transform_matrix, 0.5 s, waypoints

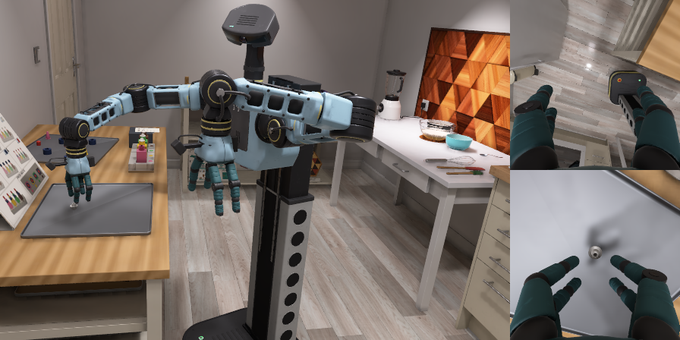R 542 -228 891, -1 0 -100, 9 -100 0, 42, tips 18 -29 131, 19 29 131, -19 29 131, -19 -29 131. L 389 420 1123, 0 0 -100, 0 -100 0, 112, tips 19 66 131, 19 -66 131, -19 -66 131, -19 66 131. Base. Camera 772 1170 1482, -51 -79 -33, -85 52 7
right matrix: 0.996 0.091 -0.007 0.542 0.091 -0.996 0.000 -0.228 -0.007 0.000 -1.000 0.891; gripper: 0.042; thumb: 0.018 -0.029 0.131; index: 0.019 0.029 0.131; middle: -0.019 0.029 0.131; ring: -0.019 -0.029 0.131
left matrix: 1.000 0.001 -0.002 0.389 0.001 -1.000 -0.001 0.420 -0.002 0.001 -1.000 1.123; gripper: 0.112; thumb: 0.019 0.066 0.131; index: 0.019 -0.066 0.131; middle: -0.019 -0.066 0.131; ring: -0.019 0.066 0.131
base: 0.000 0.000 0.000

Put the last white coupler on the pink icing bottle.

right matrix: 0.996 0.091 -0.004 0.542 0.091 -0.996 0.000 -0.228 -0.004 0.000 -1.000 0.860; thumb: 0.018 -0.030 0.131
